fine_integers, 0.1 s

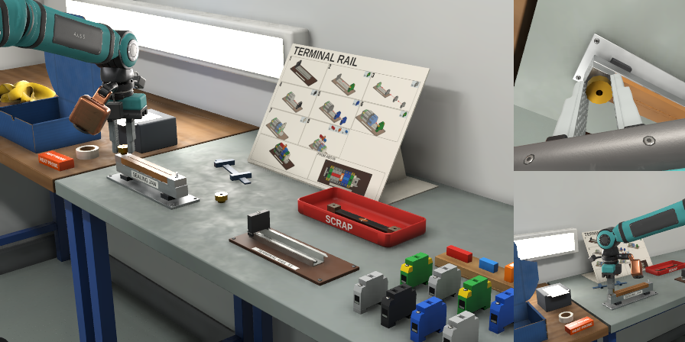R 652 -33 73, 0 0 -100, 13 -99 0, 25. Camera -1008 -910 635, 90 30 -32, 31 -95 -3
65174,-3340,7337,-31326,-2013,-19,2523

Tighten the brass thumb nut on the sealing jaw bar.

65160,-3364,7337,-31332,-2011,0,23
